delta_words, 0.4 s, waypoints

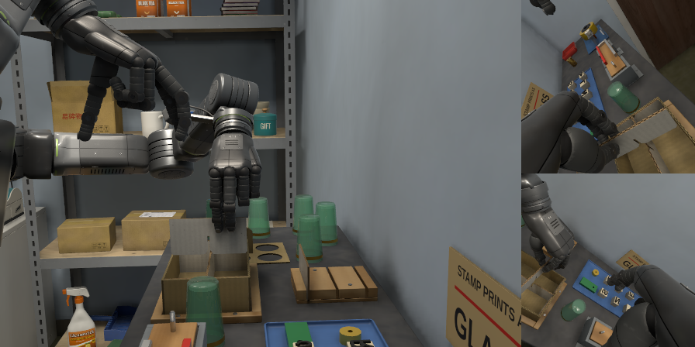R -157 50 648, 0 100 0, 100 0 2, 96, tips 15 -12 123, 23 106 124, 6 106 125, -10 40 66, -21 39 60. L -58 202 775, 1 100 -9, -3 9 100, 0, tips 15 -40 124, 24 -52 126, 6 -54 125, -10 -42 56, -22 -42 51. Base. Camera 328, 0 16 99, 100 2 0

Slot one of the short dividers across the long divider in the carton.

R right 0 tipaway 0t500500500i499500500m499500500r500500500l500500500 L right 1 down 17 tipaway 1 ccw 3 tipleft 1 open 1t502484494i497510496m500506497r500500500l501501501 B500500500
